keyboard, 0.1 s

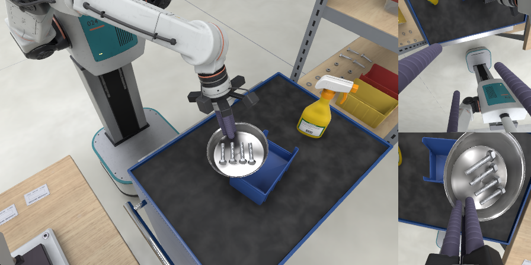R 73 561 426, 28 93 -23, 15 -28 -95, 10. L 80 290 669, 0 100 0, -77 0 -64, 116. Camera 706, -1 80 60, 100 1 0

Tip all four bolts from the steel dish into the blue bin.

R> d16 r2 w11 i1 q3 l2 x10
